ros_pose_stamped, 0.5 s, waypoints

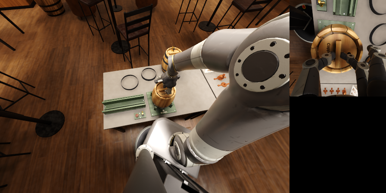R 392 216 268, 3 2 -100, 77 64 3, 12, tips 0 -18 175, 30 97 176, 0 17 178, -30 95 176. Base. Camera -7 185 917, 37 20 -91, 47 -88 0
pose: {position: {x: 0.3923, y: 0.2163, z: 0.2684}, orientation: {x: 0.425, y: 0.905, z: 0.014, w: 0.011}}
gripper: {position: 0.0117}
thumb: {thumb_x: 0.0000, thumb_y: -0.0183, thumb_z: 0.1754}
index: {index_x: 0.0303, index_y: 0.0971, index_z: 0.1758}
middle: {middle_x: 0.0000, middle_y: 0.0167, middle_z: 0.1782}
ring: {ring_x: -0.0303, ring_y: 0.0953, ring_z: 0.1756}
base: {forward: 0.0000, left: 0.0000, turn_left: 0.000}

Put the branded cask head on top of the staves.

pose: {position: {x: 0.3922, y: 0.2163, z: 0.2684}, orientation: {x: 0.425, y: 0.905, z: 0.014, w: 0.011}}
gripper: {position: 0.0323}
thumb: {thumb_x: 0.0000, thumb_y: -0.0282, thumb_z: 0.1754}
index: {index_x: 0.0303, index_y: 0.1157, index_z: 0.1645}
middle: {middle_x: 0.0000, middle_y: 0.0265, middle_z: 0.1781}
ring: {ring_x: -0.0303, ring_y: 0.1149, ring_z: 0.1643}
base: {forward: -0.0002, left: 0.0000, turn_left: 0.000}
